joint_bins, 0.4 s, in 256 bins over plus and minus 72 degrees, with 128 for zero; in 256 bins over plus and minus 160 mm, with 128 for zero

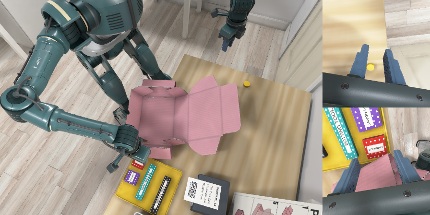R joints 98 58 -110 90 94 -76 -77, 492 -351 75, 1 0 -100, -95 -30 -1, 58. L joints 89 50 -82 101 91 -98 50, 464 231 161, -1 0 -100, 4 100 0, 26. Torso joints 298. Base. Camera 722 -426 865, -34 32 -88, 74 67 -4

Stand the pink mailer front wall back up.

133 163 134 153 127 139 106 73 128 128 128 128 128 128 128 60 128 128 128 128
